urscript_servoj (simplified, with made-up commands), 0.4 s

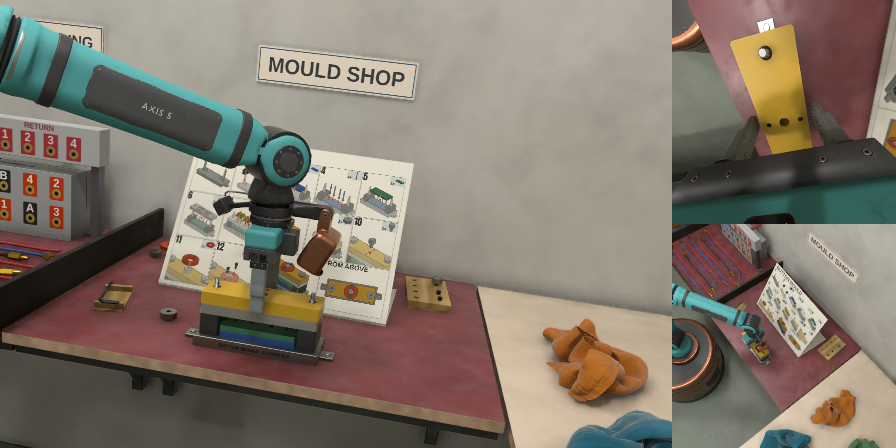R joints 33 2 106 0 72 38, 569 -326 87, 0 0 -100, 94 33 0, 72. Base. Camera -194 -816 444, 87 43 -24, 47 -88 11
servoj([0.5704, 0.0309, 1.8424, -0.0011, 1.2639, 0.6611])
rq_move(88)
set_base([0.000, 0.000, 0.0000])

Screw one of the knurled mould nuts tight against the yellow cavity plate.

servoj([0.5379, -0.0033, 1.8145, 0.0006, 1.3300, 0.5097])
set_base([0.000, 0.000, 0.0001])
